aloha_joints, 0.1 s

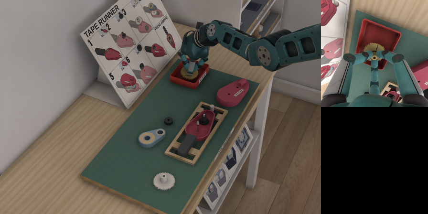R joints 16 42 37 29 -29 139, 685 -144 73, 24 -5 -97, -97 -9 -23, 10, tips 0 -14 152, 12 7 152, -12 7 153. Torso joints 766. Camera -172 821 1098, 53 -50 -68, -71 -70 -3
[0.278, 0.726, 0.639, 0.506, -0.508, 2.420, 0.07, 0.000, -0.014, 0.152, 0.012, 0.007, 0.152, -0.012, 0.007, 0.153, 0.766]

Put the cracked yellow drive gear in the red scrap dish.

[0.278, 0.758, 0.523, 0.591, -0.435, 2.324, 0.00, 0.000, -0.007, 0.149, 0.002, 0.001, 0.147, -0.003, 0.001, 0.148, 0.766]
